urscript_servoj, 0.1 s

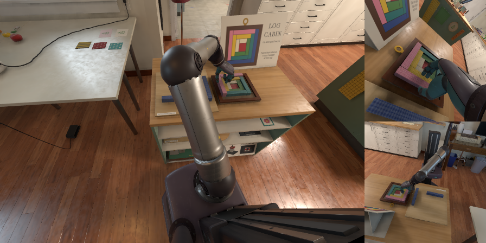R joints -15 40 -51 80 -6 62 79, 538 -259 62, 0 1 -100, -20 -98 -1, 33, tips 15 23 124, 24 71 125, 6 71 125, -10 41 64, -21 38 57. Torso joints 406. Base. Camera 10 134 559, 53 -15 -83, -28 -96 0
servoj([-0.2607, 0.7019, -0.8827, 1.4048, -0.1081, 1.0785, 1.3766])
rq_move(168)
set_thumb([0.015, 0.023, 0.124])
set_index([0.024, 0.071, 0.125])
set_middle([0.006, 0.071, 0.125])
set_ring([-0.010, 0.041, 0.064])
set_little([-0.021, 0.038, 0.057])
set_torso([0.406])
set_base([0.000, 0.000, 0.0000])

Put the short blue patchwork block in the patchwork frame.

servoj([-0.3051, 0.6338, -0.8882, 1.4270, -0.1458, 1.0750, 1.3236])
rq_move(167)
set_middle([0.006, 0.070, 0.125])
set_ring([-0.010, 0.041, 0.065])
set_little([-0.021, 0.039, 0.059])
